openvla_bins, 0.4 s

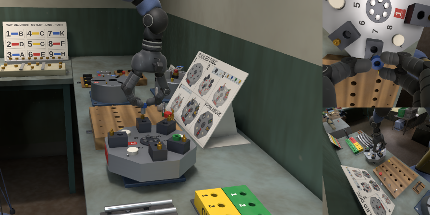R -55 -8 1157, -14 94 31, -93 -3 -36, 12, tips 0 -19 158, 15 16 160, -15 16 161. Camera 1356, 3 -94 -33

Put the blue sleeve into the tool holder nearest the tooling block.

130 138 127 128 128 128 0 128 126 129 128 129 128 128 130 129
